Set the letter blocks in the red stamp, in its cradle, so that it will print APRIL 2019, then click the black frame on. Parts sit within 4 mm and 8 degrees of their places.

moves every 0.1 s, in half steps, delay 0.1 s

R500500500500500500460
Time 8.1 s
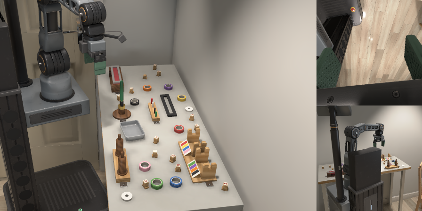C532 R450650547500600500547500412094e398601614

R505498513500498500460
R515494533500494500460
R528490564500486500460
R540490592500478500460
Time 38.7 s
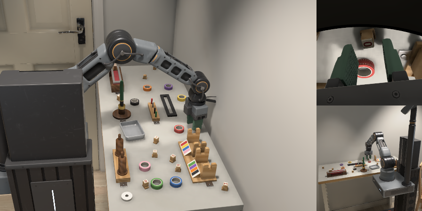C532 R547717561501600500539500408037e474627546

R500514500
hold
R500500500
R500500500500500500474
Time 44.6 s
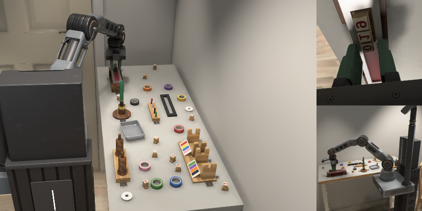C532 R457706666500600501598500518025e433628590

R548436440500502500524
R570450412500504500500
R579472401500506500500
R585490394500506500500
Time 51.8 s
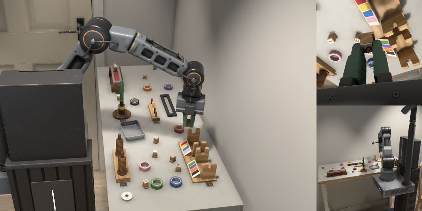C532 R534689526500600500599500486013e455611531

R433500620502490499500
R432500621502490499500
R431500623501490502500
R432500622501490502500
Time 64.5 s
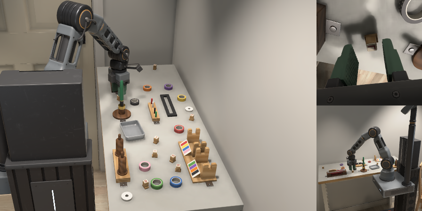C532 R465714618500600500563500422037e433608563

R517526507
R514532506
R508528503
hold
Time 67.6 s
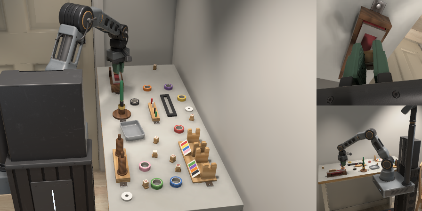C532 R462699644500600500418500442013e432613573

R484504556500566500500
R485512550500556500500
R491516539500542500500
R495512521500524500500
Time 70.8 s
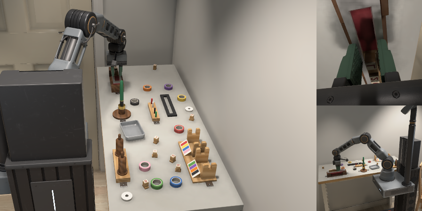C532 R459709655500600500402500482025e433622584

R514460479
R539468440500502500500
R560482406500504500512
R567492394500504500500
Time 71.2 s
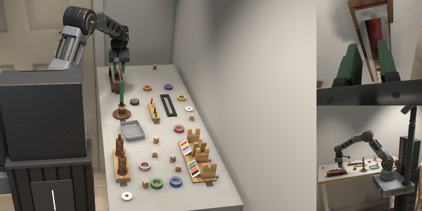C532 R464702647500600500401500483025e434617578

R569498390500504500500
R568500387500504500500
R566500383500506500500
R563500382499506498500
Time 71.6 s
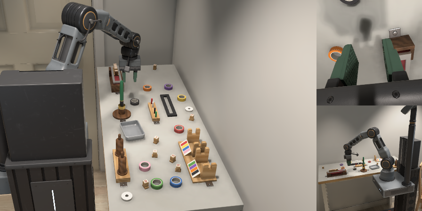C532 R478702623500600501401500486037e436610565

R560500380497506499500
R557500379497506499500
R551500377500506500500
R549502376500506500500
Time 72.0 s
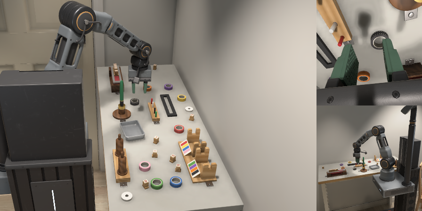C532 R491702595500600501400500491037e437605550

R545502373497506499500
R542500375497506499500
R536500373
R533500371499506498500
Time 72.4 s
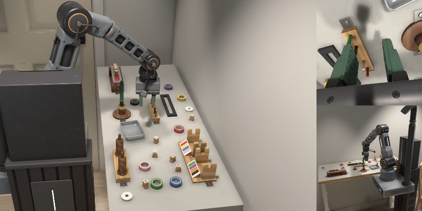C532 R500702569500600501400500495037e436604542

R527500369
R523500369498506501500
R520502368498506501500
R518508369
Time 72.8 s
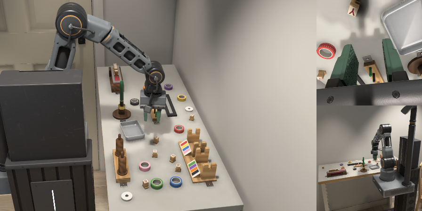C532 R504702545500600501400500499037e436603537

R515520376497504499500
R514538387
R511548416497504499500
R506548454
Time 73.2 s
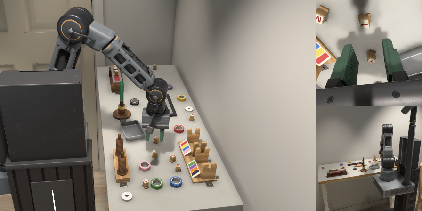C532 R507708520500600501400500502037e440604531

R503536483
hold
R502504499500500500500
hold
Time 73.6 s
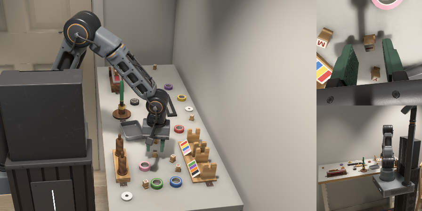C532 R507713517500600500400500503037e446607528

hold
R500516491500500500488
R500532482500498500500
R499536485
R502528495
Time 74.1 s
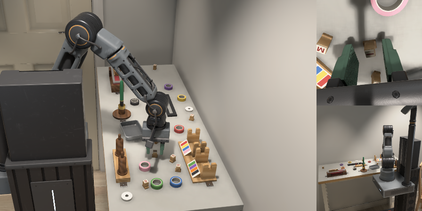C532 R507717515500600500400500502032e448608527

R500516500
hold
hold
R500498500500500500474
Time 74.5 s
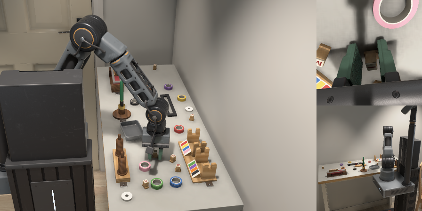C532 R507721514500600500400500502025e451609526

hold
R500500500
hold
hold
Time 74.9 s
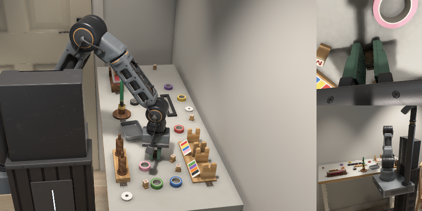C532 R507720514500600500400500502014e451609526

hold
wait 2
R498478501
R498454505
R497426524500498500500
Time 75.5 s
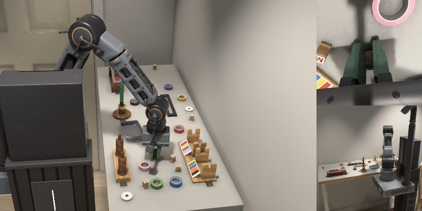C532 R507717514500600500400500502013e450608526

R496412549
R493422582500496500500
R489444609500496500500
R486470626500496500500
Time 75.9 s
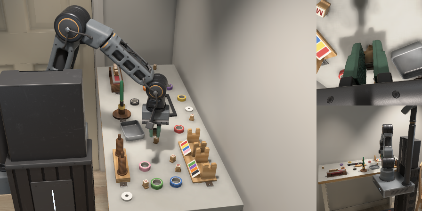C532 R506701527500600500400500500013e438604531

R484488632501494502500
R481498633503494501500
R476500634503494501500
R471502632
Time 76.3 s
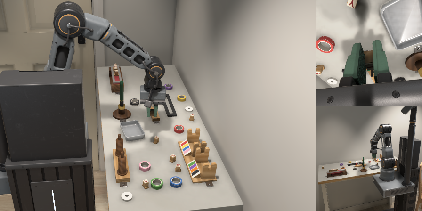C532 R502699554500600499400500496013e434603537

R468502631500496500500
R464502631500494500500
R458502629503494501500
R455502627503494501500
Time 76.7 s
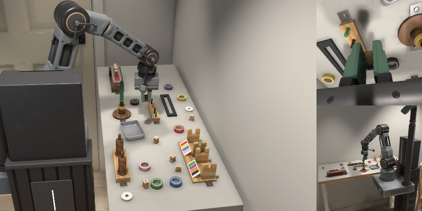C532 R495699581500600499400500492013e434603544

R451502624502494499500
R446502622500494500500
R441502622501494502500
R439502621
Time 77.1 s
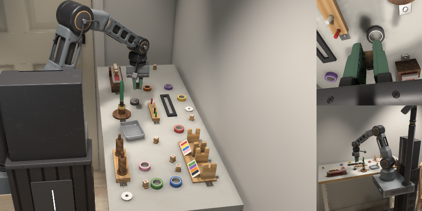C532 R485698607500600499401500488013e435605553

R435502619503496501500
R432504618502496499500
R431504614500494500500
R432506609
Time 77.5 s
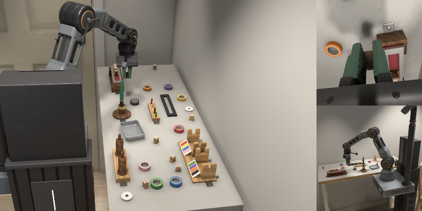C532 R472698631501600499401501485013e434609565

R439508596501496502500
R455514570
R474518545
R488514520
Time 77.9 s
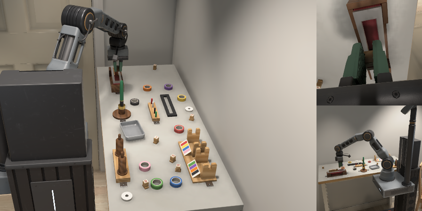C532 R461700649500600499402500482013e433616577

R495506507
hold
hold
R501508502
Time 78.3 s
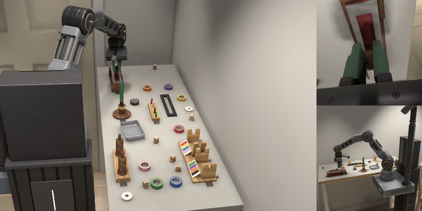C532 R460701651500600500402500482013e432617579

R504518503
R501522502
R500522500
R500518500
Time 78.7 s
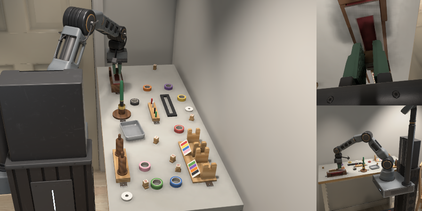C532 R460705651500600499402500482013e433618580

R501516502
R499512503
R499510503
R499508503
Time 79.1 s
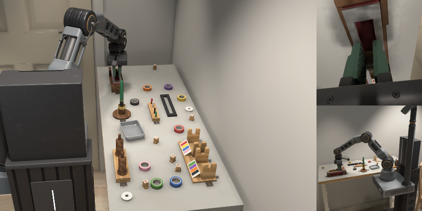C532 R460708651500600500402500482013e433619581

R501508502
R500504500
hold
hold
R500500500500500500512
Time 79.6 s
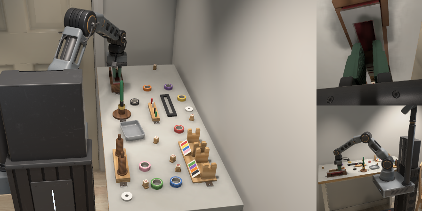C532 R460709651500600500402500482013e433620582

hold
hold
hold
hold
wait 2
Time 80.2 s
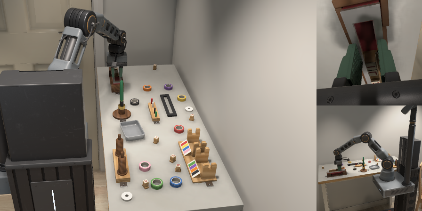C532 R460709651500600500402500482025e433620582

hold
R500488500
R502468499
R518460477
R544470441500502500500
R568484409500504500512
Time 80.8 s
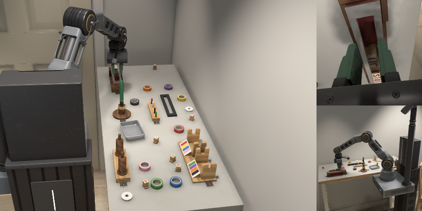C532 R461704650500600500402500482025e433618579

R577494395500506500500
R579498392500506500500
R578500390499506498500
R577500386499508498500
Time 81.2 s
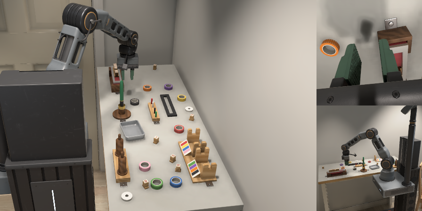C532 R476702629500600500401500486033e437611567

R574500386498508501500
R571500385498508501500
R570500383499508498500
R566500383499508498500
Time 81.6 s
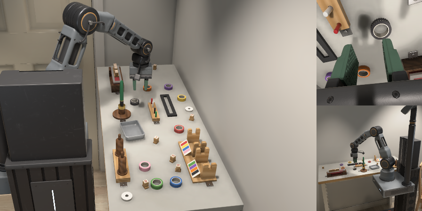C532 R491702605499600500400499491037e439608556

R564500379500506500500
R560500380498508501500
R559500378497508499500
R553502376499508498500
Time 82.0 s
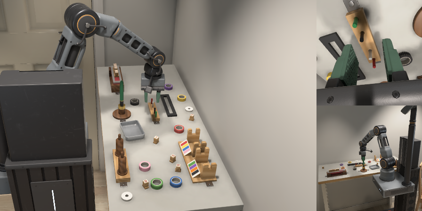C532 R504702580500600501400500497037e442606547

R551502375499508498500
R549500372497508499500
R546500371498508501500
R542500371500508500500
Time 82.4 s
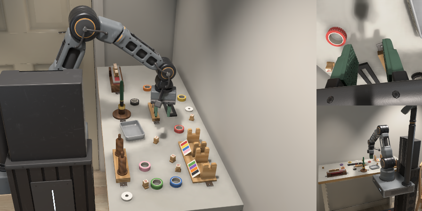C532 R515702554500600500400500503037e445606540

R539500370499506498500
R536504369497506499500
R533508368498506501500
R530520374498506501500
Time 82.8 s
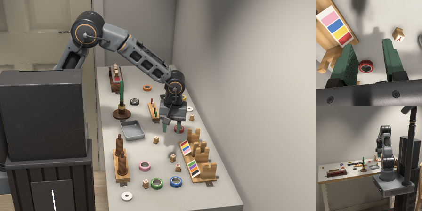C532 R523702524500600500400500508037e452610529

R527536387
R521548417499504498500
R512550453
R506538481
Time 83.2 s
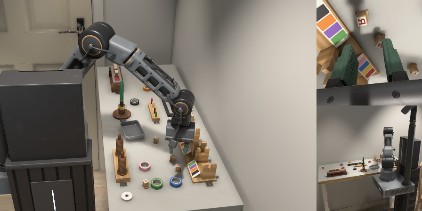C532 R528709504500600501401500511037e458614522

R503518496
hold
R500500500
hold
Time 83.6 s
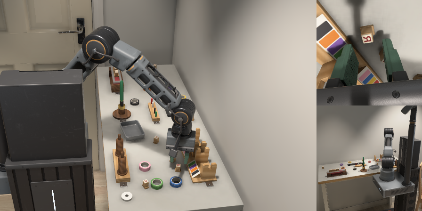C532 R528713502500600500401500512037e461616521

R500508500500502500488
R500524500
R500534500
R500530500
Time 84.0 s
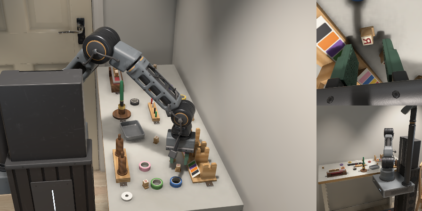C532 R528716502501600500401501513035e462617521

R500520500
R500510500
hold
hold
